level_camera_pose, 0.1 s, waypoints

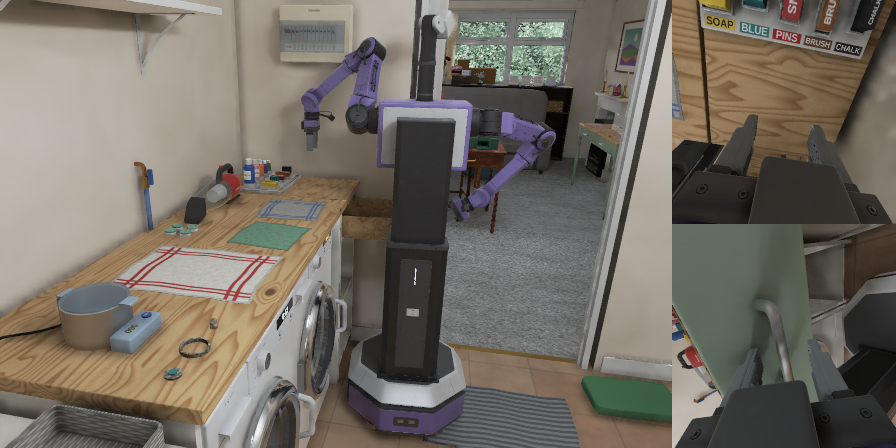R 470 709 2090, -81 57 17, 55 82 -12, 54. L -101 416 2219, 0 100 0, 22 0 98, 60. Base. Camera 1509, 0 33 94, 100 -1 0
R618677773419557517555582488054 L475604805500600500522500598060 B500500500

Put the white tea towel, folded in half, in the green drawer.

R622675773419557517556582489066 L475604805500600501522500598060
